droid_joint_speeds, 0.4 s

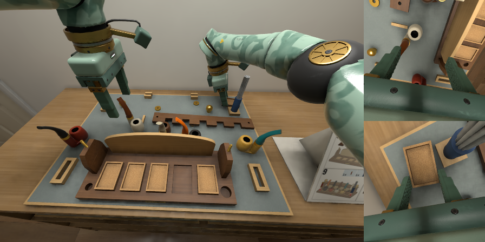R joints 122 -1 -127 39 -107 115 -83, 684 -158 33, -8 -37 -93, -98 20 0, 46. L joints 143 39 -103 108 153 -111 12, 497 164 165, 0 0 -100, -100 0 0, 78. Torso joints 143. Base. Camera 243 3 371, 68 2 -73, 3 -100 0

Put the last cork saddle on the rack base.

[0.00, 0.01, 0.00, 0.01, 0.00, 0.00, 0.01, 0.63, 0.00, 0.00, 0.00, 0.00, 0.00, 0.00, 0.00, 0.29, 0.000, 0.000, 0.000, 0.000]
